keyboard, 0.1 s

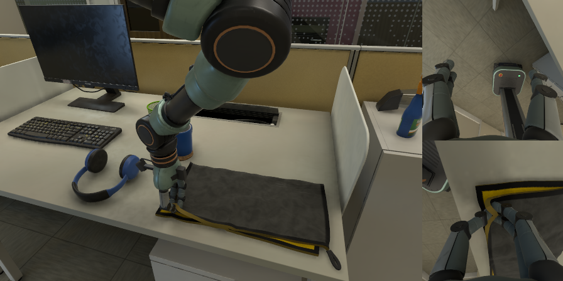R -110 495 501, 4 100 4, 32 -5 95, 0, tips 0 -7 147, 12 5 148, -12 6 147. L -893 370 516, 0 100 0, 89 0 45, 126, tips 0 75 145, 12 -74 147, -12 -74 147. Camera 1272, -2 52 86, 100 3 0

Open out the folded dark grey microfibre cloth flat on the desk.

R> d1 r9 w4 k1 q1 l2
